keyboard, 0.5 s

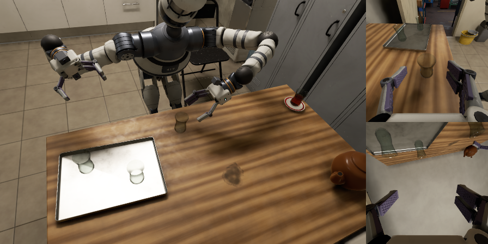R -265 480 534, 67 17 -73, 74 -27 62, 120. L 104 608 593, -77 53 -35, -42 -1 91, 90. Camera 715, 7 75 65, 100 -10 0

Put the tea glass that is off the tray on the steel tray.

L> a8 f11 s5
